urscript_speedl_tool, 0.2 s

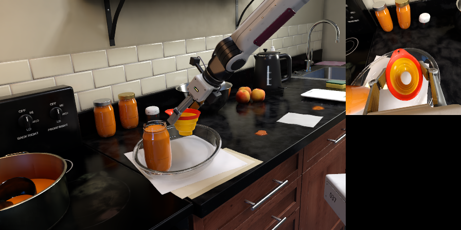R 9 292 928, -51 73 45, 65 -1 76, 90. Camera 409, -2 30 95, 100 7 0

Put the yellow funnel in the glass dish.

speedl(in_tool([-0.060, -0.004, 0.065, 0.00, 0.00, 0.00]), a=5)
rq_move(100)
